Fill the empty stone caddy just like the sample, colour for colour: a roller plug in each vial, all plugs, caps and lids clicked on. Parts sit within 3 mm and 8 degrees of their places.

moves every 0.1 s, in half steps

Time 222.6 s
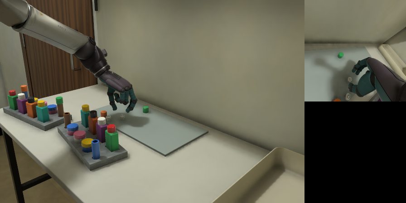C521 R474593473500600500599500483033t515523624i524571625m506571625r490540566l479540559e404500408

hold
hold
hold
hold
R500520496t500505500i500496500m500496500
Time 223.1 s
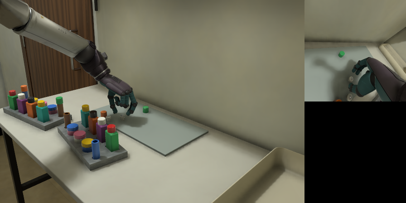C521 R474595473501600500599499483033t515523624i524571625m506571625r490540566l479540559e404501409

R498536496
R498534496i500496500m500496500
R500516496t500504500i500496500m500496500
R500500496t500504500i500496500m500496500
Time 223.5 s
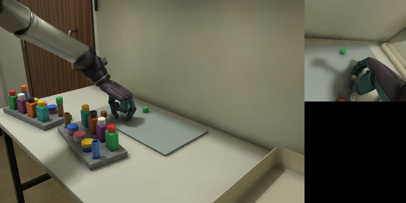C521 R474600473501600500599499483022t515529624i524565625m506565625r490540566l479540559e404502411

Rt500504500i500496500m500496500
Rt500504500i500496500m500496500
Rt500504500i500496500m500496500
Rt500504500i500496500m500496500
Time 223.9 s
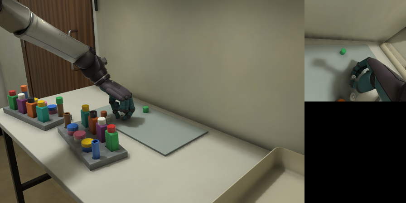C521 R474600473501600500599499483013t515533624i524561625m506561625r490540566l479540559e404502411

Rt500502500i500495500m500496500
Ri499500500m500499500
Rt500507498i499498499m500498499r500500499
Rt501512496i499496498m500497498r500500497l500500497
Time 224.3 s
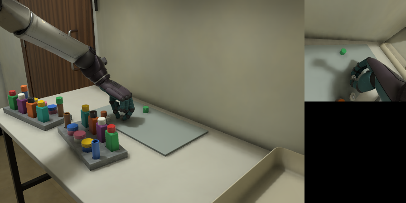C521 R474600473501600500599499483011t515534624i524560625m506560625r490540565l479540559e404502411

Rt501513495i499494498m500495497
R500486498500502500500t501512496r500500497
R500462496500502498500i498493498m500493498r500500497l501500498
R499430490499506494500l501501498
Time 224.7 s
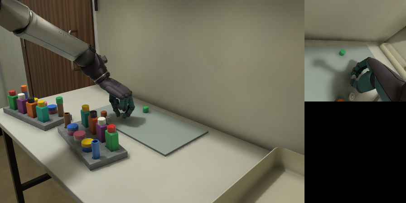C521 R474597473501600500598499482009t515536624i524560625m507559625r490540561l479540555e403502410

R497402478497510490500r500500497l500501498
R493390457496514486500
R490392433494516485500m499494497r500501497l500500498
R487410407494516485500
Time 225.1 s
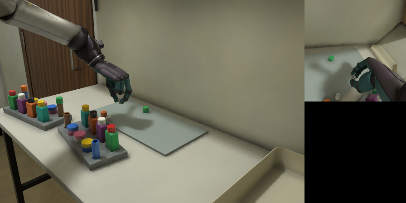C521 R473580466508600498596491475009t515535624i523559625m506559625r491540558l479541553e399496403

R484430387494516485500l500501498
R480454373494516485500r499501499
R478472368494516483500
R475486364494518483500
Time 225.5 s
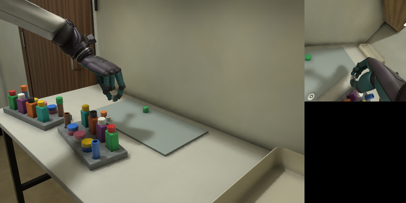C521 R470572446517598494593482467009t515535624i523559625m506559625r490541557l478542552e393487390

R473496362494518483500r500501499l500500499
R471504363494518485500
R469514363494516485500
R470526371494516485500
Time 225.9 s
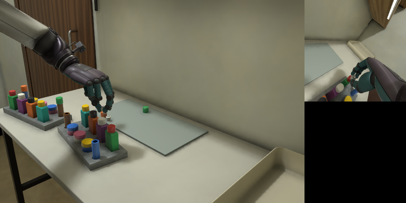C521 R466573424525596489587473459009t515535624i523559625m506559625r490542556l478542551e391482376

R471540383492516485500
R477550408494514487500
R485554441495510491500
R492546471497506494500
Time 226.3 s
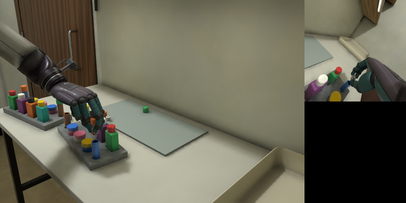C521 R463581410531594484582465454009t515535624i523559625m506559625r490542556l478542551e390481372

hold
R499512494
hold
hold
hold
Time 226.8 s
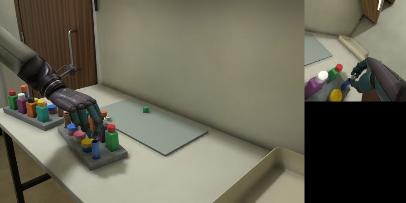C521 R462583409532593484581464454009t515535624i523559625m506559625r490542556l478542551e389482375

R500506498
R500512498502500498500
R496512500
R494508501
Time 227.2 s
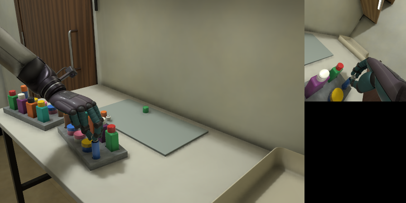C521 R462585409533593484581464453009t515535624i523559625m506559625r490542556l478542551e389482377

R496504500502500504500
R500502498505500509500
R505502495512500519500
R509502493517500526500t500511497i499494498r500501500
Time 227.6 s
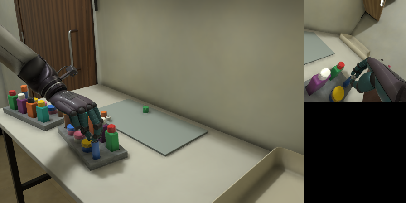C521 R462586409527596487583470452009t515535624i523559625m506559625r490542556l478542551e390482375

R511502491520500534500
R511500491521500536500
R511500491518500532500
R509500493515500526500
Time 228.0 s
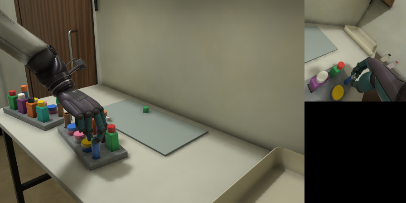C521 R463586409508600498586492450009t515535624i523559625m506558625r490543556l478542551e394480367

R507500495510500517500
hold
hold
hold
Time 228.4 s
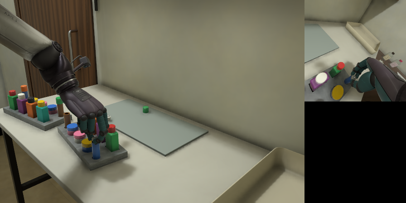C521 R463586409503600501587498450009t515535624i523559625m506558624r490543556l478542551e395479364

hold
R500500498498500502500t500506498i500497499m500498499
R500498498499500506500t501500500i500499500m500499500
R502496498t500498500i500502500m500502500
R502492498t500497500i500503500m500503500
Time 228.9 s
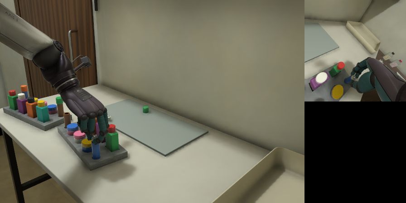C521 R463586409501600500587500450012t515533625i524560625m506559625r490543556l478542551e395479365

R502482498
R502474498
R502478498r500500503l500499501
R500486496m500501501r500499504l501498505
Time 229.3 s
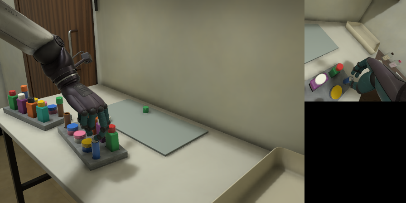C521 R463583408500600501587500450016t515531624i524562625m506561625r490543557l478541551e396479362

Rr500496505l500499504
R500498498r500498505l500499503
Rr500500504l500500502
Ri500501500r500501503
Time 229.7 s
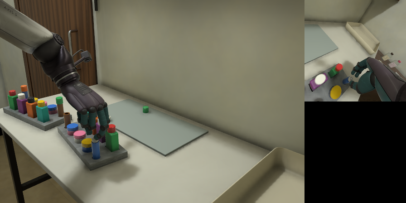C521 R463582408500600500587500450017t515531624i524562625m506562626r490540563l478540556e396479361

Rt500505500i500495500m501495500r500500503l501500504
Ri500495500
Rt500505500i500495500m500494500
Rt500505500i500495500m500494500
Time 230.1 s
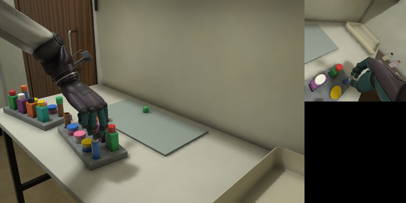C521 R463582408500600500587500450007t515536625i524558625m507557626r490540566l479539559e396479361

Rt500505500i500495500m500494500
Rt500505500i500494500m500495500
R500502498i500497500m500499500
R500508498t501508498i499496499m499495498r500500499l500500499
